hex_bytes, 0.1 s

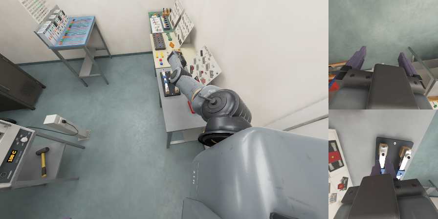R 129 754 729, 0 100 0, -89 0 -45, 18. L -469 704 -243, 0 100 0, 22 0 98, 94. Base. Head -77 60. Camera 1755, 0 87 50, 100 0 0

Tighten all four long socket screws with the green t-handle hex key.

800800800800800800CE8800800800800800800000800800800800800
